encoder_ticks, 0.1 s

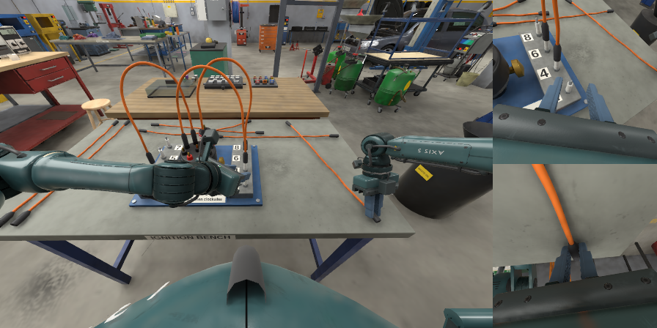R joints 100 56 -125 89 -75 93 14, 379 -386 15, -49 -11 -86, 23 -97 -1, 15. L joints 83 41 -95 135 -152 63 73, 431 20 137, 66 -48 -58, -58 -81 0, 40. Torso joints 332. Base. Head 0 43. Camera 112 0 465, 73 0 -68, 0 -100 0
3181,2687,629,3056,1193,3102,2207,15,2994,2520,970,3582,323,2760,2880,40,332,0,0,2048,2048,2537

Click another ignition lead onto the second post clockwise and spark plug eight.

3188,2692,631,3063,1193,3106,2210,0,2994,2520,970,3582,323,2761,2880,40,332,0,0,2048,2047,2537
